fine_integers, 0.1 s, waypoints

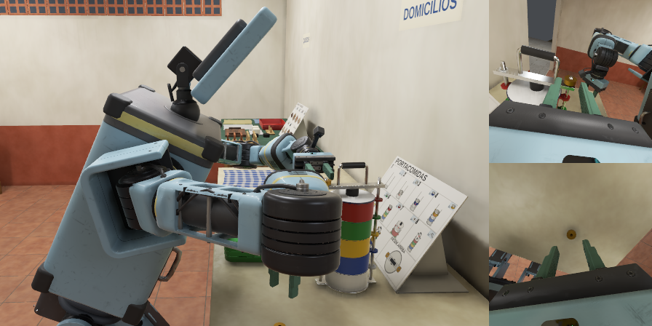R 325 -194 112, -1 0 -100, 60 -80 -1, 46. L 458 21 295, 0 -100 -9, -100 0 0, 34. Base. Camera 189 -928 580, 7 97 -25, 100 -7 0
32462,-19382,11177,-29747,-9975,101,4596,45795,2135,29514,12729,-12724,11669,3415,0,0,0

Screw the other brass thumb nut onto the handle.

32036,-19964,7237,-28917,-12195,115,4596,45904,2157,29559,12773,-12732,11644,3415,-30,-3,-1
